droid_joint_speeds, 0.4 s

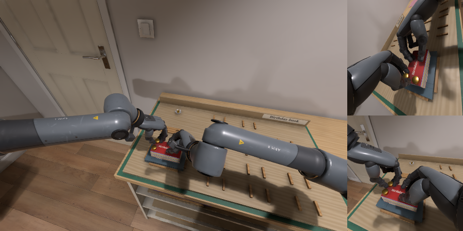R joints 43 54 -53 131 -153 67 -71, 457 25 93, 14 60 -79, 97 -23 0, 14, tips 17 32 124, 25 62 124, 6 62 124, -13 40 66. L joints 60 74 -70 129 73 -44 12, 490 80 88, -1 0 -100, -49 87 1, 11, tips 17 -32 123, 25 -61 124, 6 -60 125, -13 -41 64. Torso joints 620. Base. Camera 132 3 561, 73 2 -68, 3 -100 0

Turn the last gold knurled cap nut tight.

[0.00, 0.00, 0.00, 0.00, 0.00, 0.00, 0.00, 0.84, 0.000, 0.000, 0.000, 0.000, 0.000, 0.000, 0.000, 0.000, 0.000, 0.000, 0.000, 0.000, 0.12, -0.36, 0.25, -0.67, 1.48, -0.69, -2.38, 1.00, 0.000, 0.000, 0.000, -0.002, 0.003, -0.001, 0.000, 0.000, 0.000, 0.000, 0.000, -0.008, 0.000, 0.000, 0.000, 0.000]
